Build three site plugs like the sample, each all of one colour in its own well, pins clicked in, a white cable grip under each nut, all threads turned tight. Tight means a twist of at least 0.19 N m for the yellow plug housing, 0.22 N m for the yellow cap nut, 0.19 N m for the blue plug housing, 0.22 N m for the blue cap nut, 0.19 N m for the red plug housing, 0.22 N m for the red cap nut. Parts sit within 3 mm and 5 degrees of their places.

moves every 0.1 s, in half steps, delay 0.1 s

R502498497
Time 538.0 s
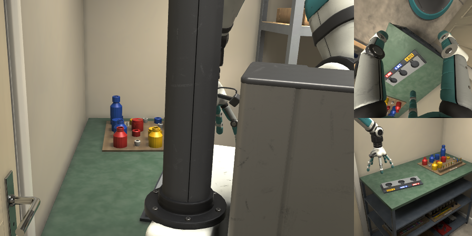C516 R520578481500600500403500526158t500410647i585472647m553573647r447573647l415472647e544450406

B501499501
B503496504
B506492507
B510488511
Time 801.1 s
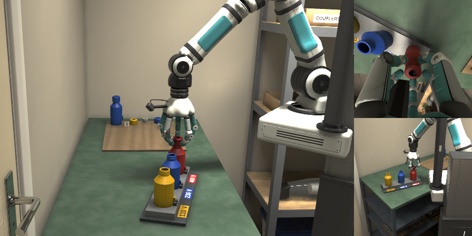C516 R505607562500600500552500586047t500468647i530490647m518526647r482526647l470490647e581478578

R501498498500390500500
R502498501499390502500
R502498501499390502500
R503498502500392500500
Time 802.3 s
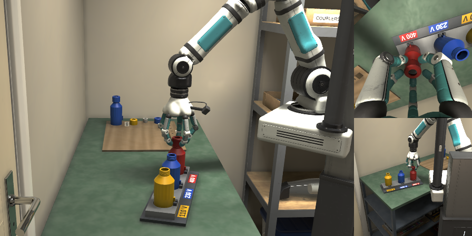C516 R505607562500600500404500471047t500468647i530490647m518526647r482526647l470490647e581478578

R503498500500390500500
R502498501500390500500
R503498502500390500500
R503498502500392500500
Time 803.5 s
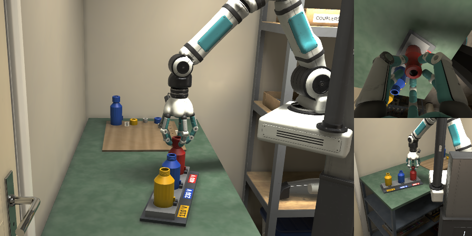C516 R505607562500600500590500457047t500468647i530490647m518526647r482526647l470490647e581478578

R503498502500426500500i491503500m495493500r504495500l505502500
R502498501500458500500t500506500i495501500m497496500r503496500l505502500
Rt500505500i495502500r503496500l505502500
Rt500503498i495501498m497496498r503496498l504501498
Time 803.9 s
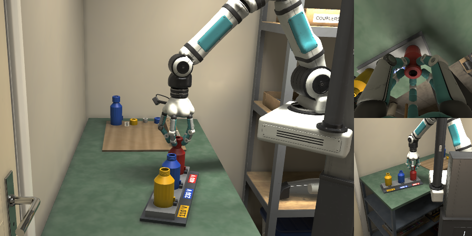C516 R505607562500600500600500500037t500474647i525492647m515522647r484522647l475492647e581478578

R503498500499510502500t500506496i489503495m494490495r507491495l509503495
R504498501499538502500t500508495i487503493m492488493r508490493l511504494
R503498502500570500500i488504494m493490494r507491494
R502498501500592500500t500508497l510503495
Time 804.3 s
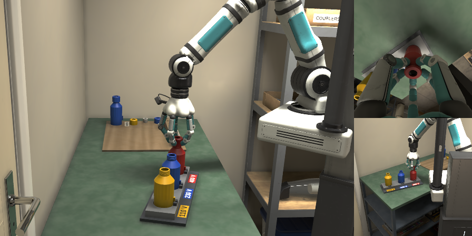C516 R505607562500600500598500482034t500475646i523492647m515520646r485521646l476493646e581478578

R502498501500604500500t500509496i488505493m492490494r507490494l512503494
R503496500500608500500t500510496i486506493m490488494r508488494l514503494
R504498501500610500500t500511495i485506492m490487493r509487493l515504493
R504498501499610502500
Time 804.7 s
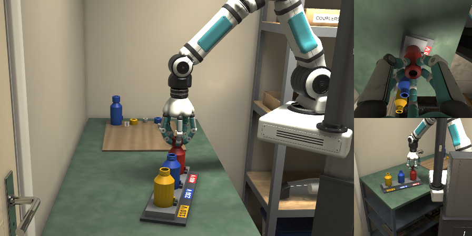C516 R505607562500600500559500419034t500475646i523492646m515520646r485520646l476492646e581478578

R504496501499610502500m490487492
R503496500500610500500
R503498500500610500500
R503498500500610500500
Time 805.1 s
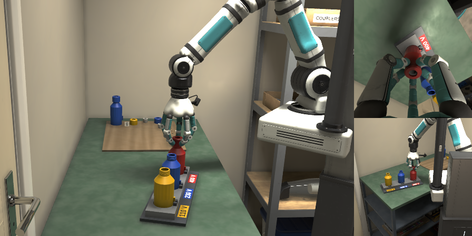C516 R505608562500600500482500402034t500475646i523492646m515520646r485520646l476492646e581478578

R503496500500610500500
R503496500500610500500
R502496501499608502500
R502496501499606502500
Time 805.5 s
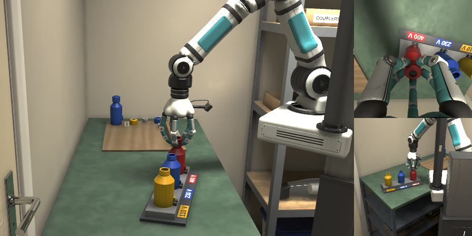C516 R505608562500600501417500444034t500475646i523492646m515520646r485520646l476492646e581478578

R503496500500606500500
R503498500500608500500
R503498500499610502500
R504498501499610502500
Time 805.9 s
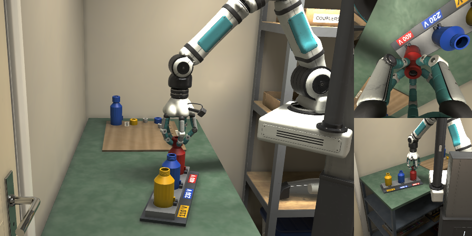C516 R505608562500600500402500519034t500475646i523492646m515520646r485520646l476492646e581478578

R503496500500610500500
R503496500500610500500
R502496501500610500500
R502496501499610502500
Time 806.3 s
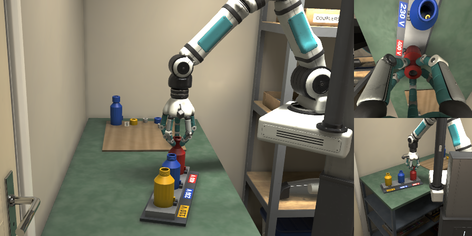C516 R505608562500600501446500584034t500475646i523492646m515520646r485520646l476492646e581478577

R502498501499610502500
R503498500500610500500
R503496500500610500500
R503496500500608500500
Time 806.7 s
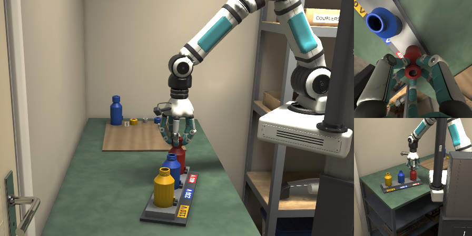C516 R505608562500600500523500597034t500475646i523492646m515520646r485520646l476492646e581478578

R502496501499608502500i485507492m489487492l515503493
R502498501499600502500
R502498501500588500500
R503496500500558500500
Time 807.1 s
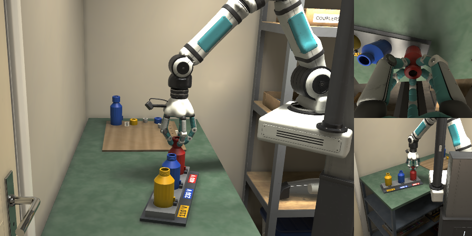C516 R505608562500600500583500555034t500475646i524493646m514520646r485520646l477492646e581478578

R503496500500526500500
Rt500508496i488505494m492490494r508491494l511504494
Rt500507497i489504495m493491495r508492495l510503495
hold
hold
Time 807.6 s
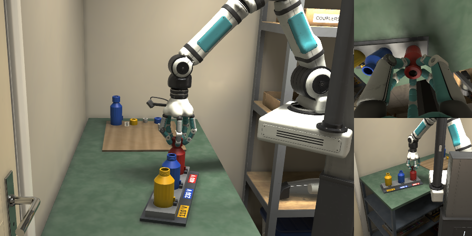C516 R505608562500600500592500539034t500475646i524493646m515520646r485521646l476492646e580478578

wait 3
R503496500500498500500t500505498i493503497m495494497r505494497l507502497
Rt500501499i498501499m499498499r501499499l502501499
Rt500499500i501500500m500501500r500501500l499500500
R503496502
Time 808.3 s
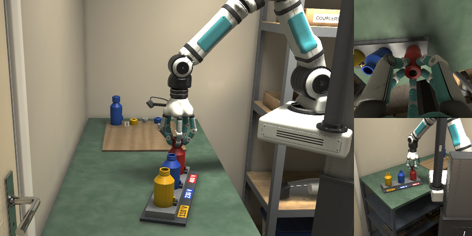C516 R505608562500600500592500540035t500475646i524492647m515521647r485521647l476492646e580478577

Rt500499500i501500500m500501500r500501500
R504496501499494502500t500499500r499501500l499499500
R503498500499468502500t500496500i503499500m502503500r498503500l496499500
R503498500500440500500t500496500i504498500m503504500r497503500l496498500
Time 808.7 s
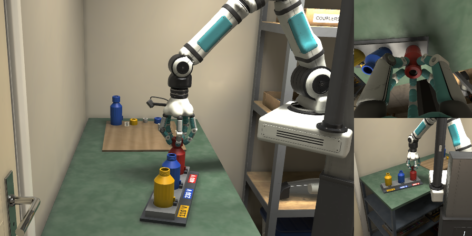C516 R505607562500600500591500541039t500473647i526492647m516523647r484523647l474492646e581478578

R502498501500414500500t500496500r498502500l497499500
R502498501500398500500m502501500r499501500
R503498502500392500500l499500500
R504498501500390500500
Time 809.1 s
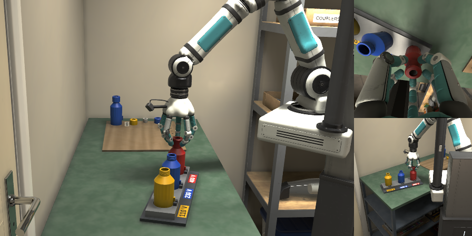C516 R505607562500600500554500584047t500469647i529490647m518526647r482525647l471490647e581478578

R503498500500390500500
R502498501500390500500
R502498501500390500500
R502498501500392500500
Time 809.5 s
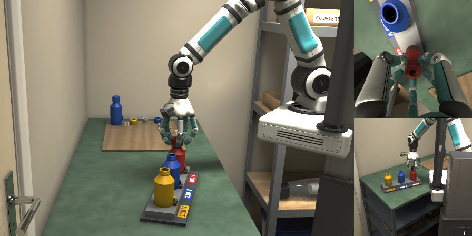C516 R505607562500600500476500597047t500468647i530490647m519526647r482525647l470490647e581478578

R503498500500392500500
R503498500500390500500
R503498502500390500500
R503498502500390500500
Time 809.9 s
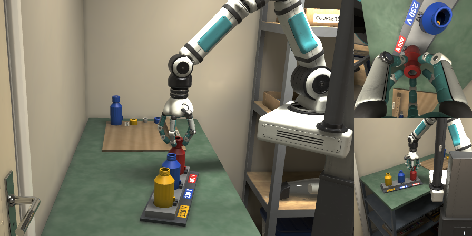C516 R505607562500600500414500551047t500468647i530490647m519526647r482525647l470490647e581478577

R502498501500390500500
R503498500500390500500
R503498500500390500500
R503498500500390500500
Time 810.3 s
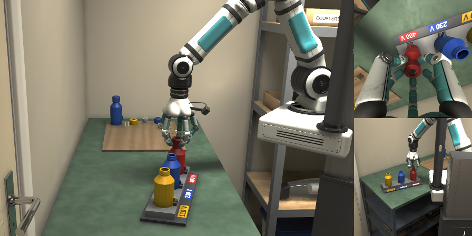C516 R505608562500600500404500473047t500468647i530490647m519526647r482525647l470490647e581478578

R502498501500392500500
R502498501500392500500
R503498502500390500500
R504498501500390500500
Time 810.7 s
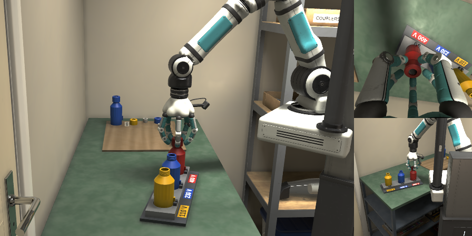C516 R505608562500600500452500412047t500468647i530490647m519526647r482525647l470490647e581478578

R503498500500390500500
R503498500500390500500
R502498501500390500500
R502498501500390500500
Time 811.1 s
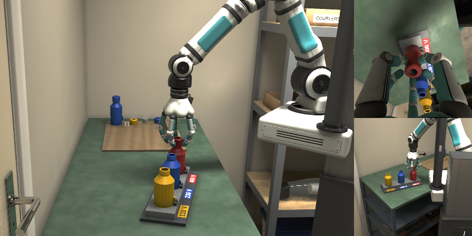C516 R505608562500600500531500405047t500468647i530490647m519526647r482525647l470490647e581478578

R502498501500390500500
R504498501500392500500i499500500m499499500r501499500
R504498501499400502500t500504500i496501500m497496500r503497500l503501500
R503498500499410502500t500507500i494502500m496495500r503496500l507502500
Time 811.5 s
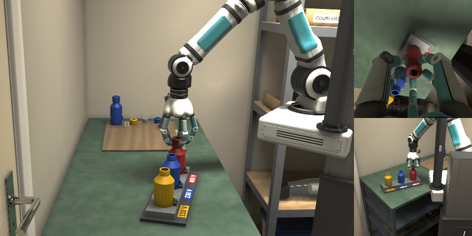C516 R505608562500600500590500456047t500468647i530490647m519525647r482525647l470490647e580478578

R502496501500438500500t500505500m496495500r503496500l505502500
R502498501500472500500t500505500i494502500m496495500r503495500l505502500
Rt500501500i498500499m499499499r503495500l505502500
Rt500504498i494502497m496494497r503496497l505502498
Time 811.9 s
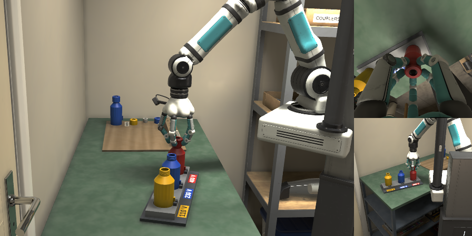C516 R505607562500600500600500500037t500474647i525492648m515522648r484521647l475492647e581478578

Rt500508496i488504494m493489493r507491494l511504494
Ri487504494m492489494
hold
hold
R503496500500532500500
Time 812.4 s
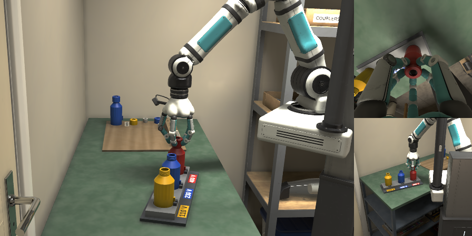C516 R505608562500600500600500500034t500475646i524492647m515521647r485520646l477492646e581478578

R504496501500566500500m493490495l510503495
R503498502500590500500
R502498501500602500500t500509496i487505494m492489494r507490494l512503494
R502496501500608500500t500510496i485505493m491487493r508489494l513503494
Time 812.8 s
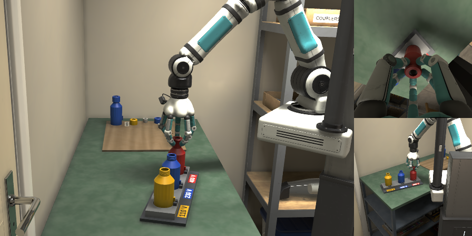C516 R505608562500600500592500461034t500475646i524492647m515520647r486520646l476493646e581478578

R503496500500610500500t500511495i484506492m490486492r509488493l515504493
R504496501500610500500
R504496501500610500500
R503498500500610500500
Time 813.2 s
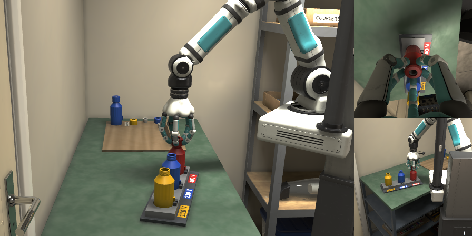C516 R505608562500600500536500407034t500475646i524492647m515520647r486520646l477493646e581478578

R503498500500608500500
R503496500500606500500
R504496501500604500500
R503496500499604502500
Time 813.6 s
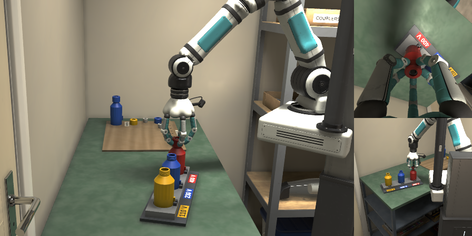C516 R505608562500600500459500409034t500475646i524492647m515520647r486520646l477493646e581478578

R503498500499606502500
R503498500500606500500
R503496500500604500500m489487492r508487493l515503493
R503496500500604500500
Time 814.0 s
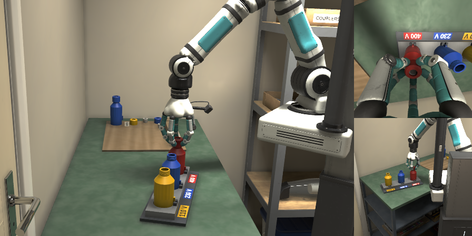C516 R505608562500600500407500463034t500475646i524492647m515520647r486520646l477493646e581478578

R503496500500606500500
R503498500499606502500
R502498501499606502500
R503496502500606500500
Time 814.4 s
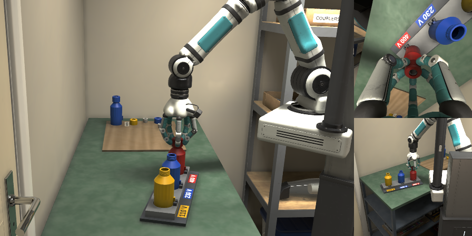C516 R505608562500600500407500538034t500475646i524492647m514520647r485520646l477492646e581478577

R503496500500608500500
R501496498499610502500
R503496500499610502500
R502496501500610500500
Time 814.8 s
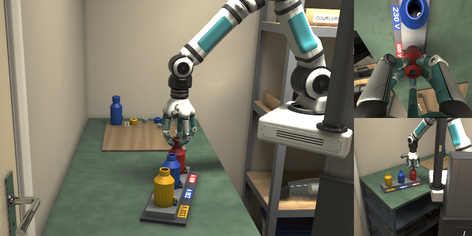C516 R505608561500600500462500592034t500475646i524492647m514520647r485520646l477492646e581478577

R502498501500610500500
R502498501499610502500
R504498501499610502500
R503496500500606500500m491486493r510488493
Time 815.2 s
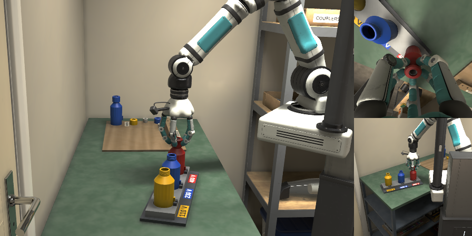C516 R505608562500600500540500592034t500475646i524492647m514520647r485520646l477492646e580478578

R502496501500596500500
R502496501500578500500t500508496i489504494m493490495r507492495l511503495
R502496501500544500500t500502499i497501499m498497499r502497499l503501499
R503496500t500499500i501500500m500501500r499500500l500499500
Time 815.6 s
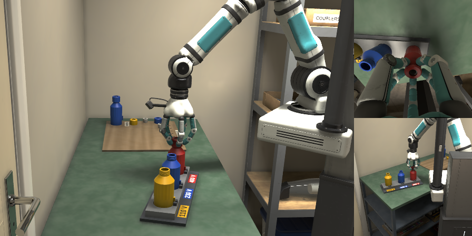C516 R505608562500600500589500545034t500475646i524492647m515520647r486520646l477492646e580478578

Rr499500500l499499500
R504498501499498502500r499500500
Rt500499499i500500499m500501499r499500499l499500499
Rt500497499i503499499m501503499r498502499l497499499
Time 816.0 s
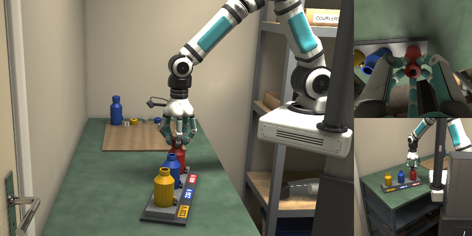C516 R505608562500600500592500540037t500473647i526491647m516522647r484521647l475492647e580478578

Rt500495500i506499500m503505499r497504500l495498500
Ri504499500m503504500
Rm502502500
Rl499500500
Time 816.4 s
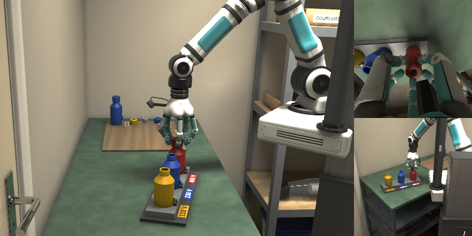C516 R505608562500600500592500540046t500469646i530491647m518526646r482524646l471490646e581478578

R502498501500494500500
R502498501500466500500
R503498500500438500500
R504498501500414500500
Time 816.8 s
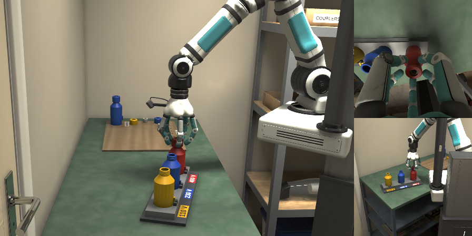C516 R505608562500600500587500549047t500468646i530490647m519526646r481525647l470490646e580478578

R504498501500398500500
R503498502500392500500
R502498501500392500500
R502498501500392500500
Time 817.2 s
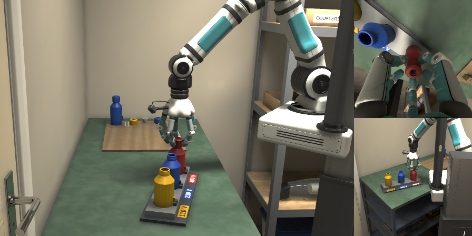C516 R505608562500600500535500594048t500468646i530490647m519526646r481525647l470490646e581478578

R503498500500392500500
R504498501499392502500
R504498501499392502500
R503498502500392500500
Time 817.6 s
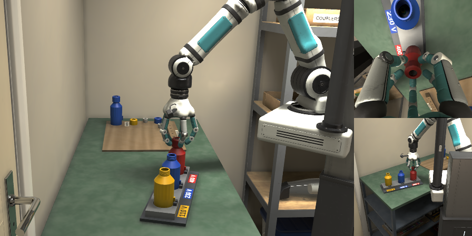C516 R505608562500600500458500591048t500468646i530490647m519526646r481525647l470490646e581478578

R502498501500390500500
R502498501500390500500
R503498500500392500500
R503498500500400500500t500503500i497501500m498497500r502497500l503501500
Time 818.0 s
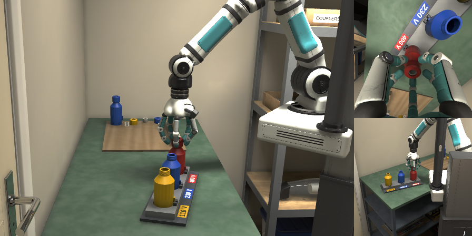C516 R505608562500600500406500533048t500468646i530490647m519526646r481525647l470490646e581478578

R503498500500412500500t500506500i493502500m496495500r504495500l506502500
R502498501500438500500t500509500i491503500m494492500r503496500l509503500
R502498501502472501500t500504500i495501500m497496500r503496500l504502500
Rt500499500m497496500r501500500l498500500
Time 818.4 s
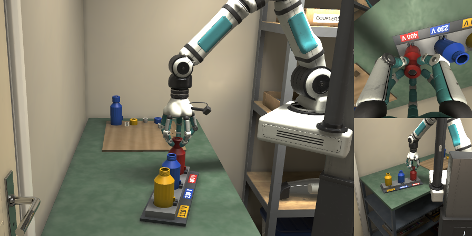C516 R505608562500600500404500471038t500474647i525492647m516522647r484522647l474491647e581478578

R503498500500500500500t500504498i494502497m497495497r504494497l506502497
R503498500500518500500t500509496i489504494m494491494r508490494l513504494
R503498502500548500500
R504498501499576502500r506490495
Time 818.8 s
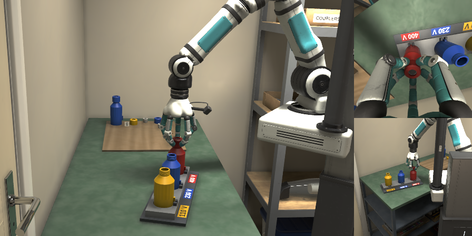C516 R505608562500600500404500473035t500475646i523492646m514520646r485521647l475492647e581478577

R503496500499594502500m494492496
R503496500500602500500t500508496i489504495m493491495r506489494l513504494
R501498498500604500500t500510496i487504494m492490494r507487494l515504493
R501498498500606500500t500511495i485505493m490488493r508486493l517504492
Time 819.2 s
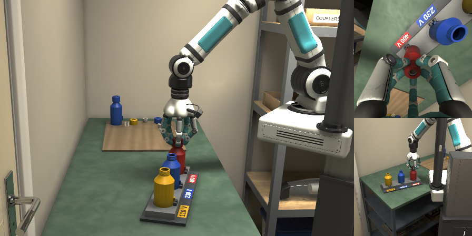C516 R505608562500600500407500536034t500475646i523492646m515520646r485521646l475492646e581478577

R502496501499606502500
R502496501499606502500i486505493m491489493
R502498501499598502500
R503498500500588500500
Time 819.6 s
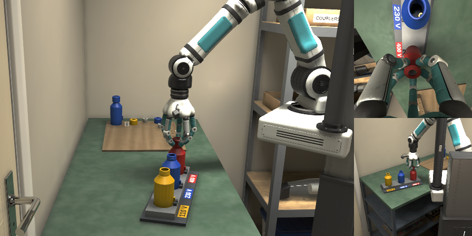C516 R505608562500600500458500591034t500475646i523493646m514520646r485521646l476492646e580478578

R503496500500576500500t500509496i488504494m492491495r506488494l514504493
R503496500500566500500t500507497i491504495m493493496r504489495l512502495
R503498500500560500500t500508496i489505494m492492495r505487494l514502494
R503498500499558502500t500510496i488507494m489491494r505486494l516501493
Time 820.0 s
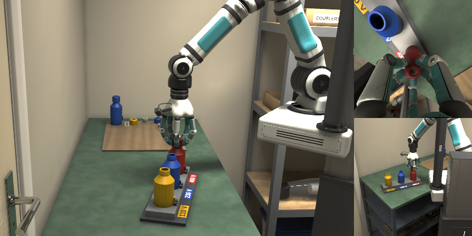C516 R505608562500600500514500599034t500475646i523491646m516519646r486521646l475493646e580478577

R503498500499558502500t500511495i486508493m487491493r505484493l518501492
R502498501500560500500i487509493l518499492
R502498501500560500500i488511493m485492493r502481492l518498492
R503496500500560500500i489513493m485493493l519495492
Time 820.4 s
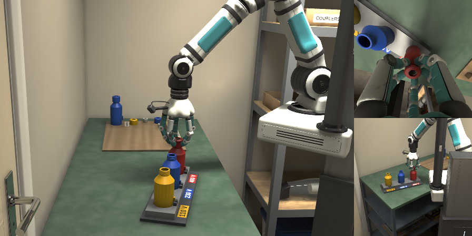C516 R505608562500600500553500585034t500476646i521489646m517518646r489523646l475496646e580478578

R503496500500546500500i490514493m484494493r499480492l519494492
R503498500500524500500i491515493m483495493r499479492l520494491
hold
Ri492515494m481496493l519498491
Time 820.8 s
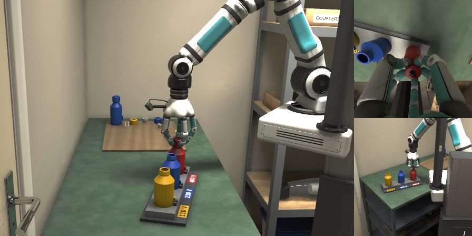C516 R505608562500600500575500566034t500477646i520490646m518517646r488524646l476492646e580478578

R503498500500500500500
Rt500508496i491509495l517507492
hold
Ri490504495l515508492
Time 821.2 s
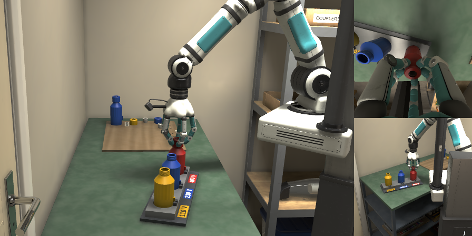C516 R505608562500600500575499566034t500477646i522497645m517518646r487524647l478488646e580478577

hold
R503498500500500500500t500505498i495502498m491496497r502488496l508505496
R504496498499496502500t500501500i500501500m499500500r500499500l501500500
R504496498499494502500t500499500i501500500m501500500r499500500l500499500
Rm500501500r499500500l500499500
Rt500499499i501500499l500500499
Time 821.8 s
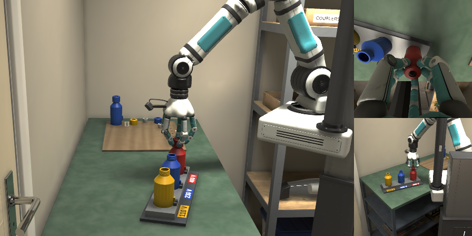C516 R505608562500600500573500568037t500476646i523496646m518518647r487526647l476487647e580478578

Rt500499499m500501499r499500499l499500499
Rt500496500i504499500m502504499r497503499l496499499
Rt500494501i506496501m501507500r495502499l494501500
Ri505496501r496500500l495502501
Rt500497501i503496501m499503501l497503501
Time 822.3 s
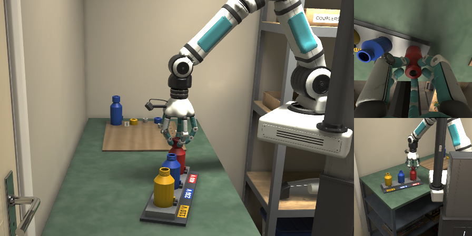C516 R505608561500600500573500569044t500472646i527495646m520522646r484528646l473487646e580478578

Rr499498500
Rt500499500i501498500
Rt500499500m499500500
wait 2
R503482502
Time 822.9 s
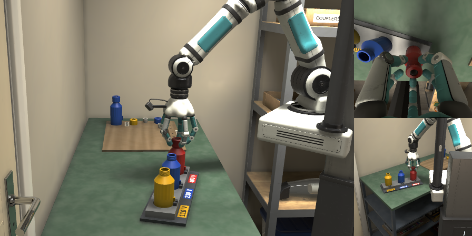C516 R505608562500600500573500569048t500468646i530490646m519525647r481526646l470490647e580478578

R503464502
R502460501
R503468500
R503482500
